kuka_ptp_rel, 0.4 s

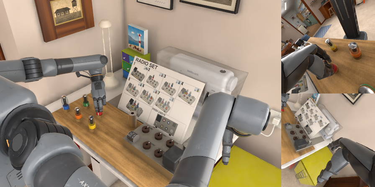R joints -46 81 50 117 98 -60 -10, 437 -499 330, 0 0 -100, 96 29 0, 96, tips 17 -13 122, 29 106 123, 6 107 125, -18 107 121. L joints 61 24 -50 34 96 -94 -116, 604 176 73, 0 0 -100, 64 76 0, 23, tips 17 -25 124, 25 -63 125, 6 -64 125, -13 -40 61. Torso joints 719. Camera -138 -598 874, 68 47 -56, 56 -83 -1

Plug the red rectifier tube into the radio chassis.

R: PTP_REL {A1 -0.02, A2 -0.03, A3 0.04, A4 0.06, A5 -0.03, A6 -0.02, A7 0.04}
L: PTP_REL {A1 -0.35, A2 0.87, A3 0.18, A4 1.83, A5 0.13, A6 -0.21, A7 0.97}
L: GRIP(7.7)
L: SET_thumb({thumb_x 0.1, thumb_y -3.1, thumb_z -2.0})
L: SET_index({index_x 0.0, index_y 1.7, index_z -1.1})
L: SET_middle({middle_x 0.0, middle_y 1.1, middle_z -0.6})
L: SET_ring({ring_x 0.0, ring_y -1.0, ring_z -1.4})
